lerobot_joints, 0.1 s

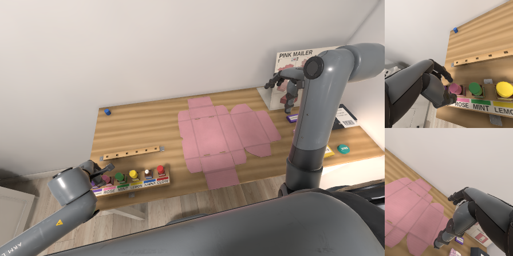R joints 6 16 23 138 26 -111 -2, 435 -381 321, 0 0 -100, 100 0 0, 96, tips 17 -13 122, 29 106 123, 6 107 125, -18 107 121. L joints -14 70 -39 135 3 -72 95, 369 288 99, -8 -5 -100, -86 -50 10, 18, tips 17 -23 123, 26 -70 125, 6 -44 75, -13 -41 66. Torso joints 770. Base. Camera 118 -15 712, 54 -12 -83, -21 -98 0
{"right_j1.pos": 6.1, "right_j2.pos": 15.8, "right_j3.pos": 23.4, "right_j4.pos": 138.1, "right_j5.pos": 25.6, "right_j6.pos": -110.9, "right_j7.pos": -2.1, "right_grip.pos": 100, "right_thumb_x.pos": 16.9, "right_thumb_y.pos": -12.7, "right_thumb_z.pos": 121.9, "right_index_x.pos": 29.1, "right_index_y.pos": 106.0, "right_index_z.pos": 123.5, "right_middle_x.pos": 5.6, "right_middle_y.pos": 107.0, "right_middle_z.pos": 124.6, "right_ring_x.pos": -18.0, "right_ring_y.pos": 106.8, "right_ring_z.pos": 121.1, "left_j1.pos": -13.9, "left_j2.pos": 69.8, "left_j3.pos": -39.3, "left_j4.pos": 135.1, "left_j5.pos": 3.1, "left_j6.pos": -72.5, "left_j7.pos": 95.3, "left_grip.pos": 19, "left_thumb_x.pos": 16.8, "left_thumb_y.pos": -22.6, "left_thumb_z.pos": 123.2, "left_index_x.pos": 25.6, "left_index_y.pos": -69.9, "left_index_z.pos": 124.9, "left_middle_x.pos": 5.6, "left_middle_y.pos": -44.0, "left_middle_z.pos": 74.7, "left_ring_x.pos": -13.1, "left_ring_y.pos": -40.6, "left_ring_z.pos": 66.5, "t1.pos": 769.6, "forward.pos": 0.0, "left.pos": 0.0, "turn_left.pos": 0.0}

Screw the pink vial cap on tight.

{"right_j1.pos": 6.1, "right_j2.pos": 15.9, "right_j3.pos": 23.4, "right_j4.pos": 138.1, "right_j5.pos": 25.7, "right_j6.pos": -110.9, "right_j7.pos": -2.1, "right_grip.pos": 100, "right_thumb_x.pos": 16.8, "right_thumb_y.pos": -12.7, "right_thumb_z.pos": 121.9, "right_index_x.pos": 29.1, "right_index_y.pos": 105.9, "right_index_z.pos": 123.5, "right_middle_x.pos": 5.6, "right_middle_y.pos": 107.0, "right_middle_z.pos": 124.6, "right_ring_x.pos": -18.0, "right_ring_y.pos": 106.8, "right_ring_z.pos": 121.1, "left_j1.pos": -9.8, "left_j2.pos": 55.5, "left_j3.pos": -40.6, "left_j4.pos": 131.2, "left_j5.pos": 1.9, "left_j6.pos": -93.9, "left_j7.pos": 110.2, "left_grip.pos": 18, "left_thumb_x.pos": 16.2, "left_thumb_y.pos": -22.7, "left_thumb_z.pos": 123.3, "left_index_x.pos": 25.5, "left_index_y.pos": -70.0, "left_index_z.pos": 124.9, "left_middle_x.pos": 5.6, "left_middle_y.pos": -44.0, "left_middle_z.pos": 74.8, "left_ring_x.pos": -13.2, "left_ring_y.pos": -40.6, "left_ring_z.pos": 65.9, "t1.pos": 769.6, "forward.pos": 0.0, "left.pos": 0.0, "turn_left.pos": 0.0}
